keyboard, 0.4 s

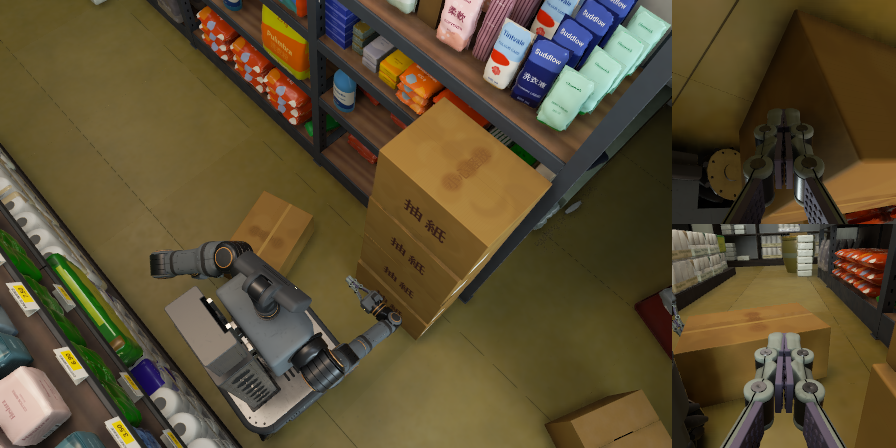R 84 1959 625, -69 -1 73, 72 6 69, 0. L -476 2138 709, 47 87 13, 6 -17 98, 0. Camera 2277, 1 91 41, 100 -1 0

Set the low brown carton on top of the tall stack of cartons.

L> a6 w41 i2 e2 j4
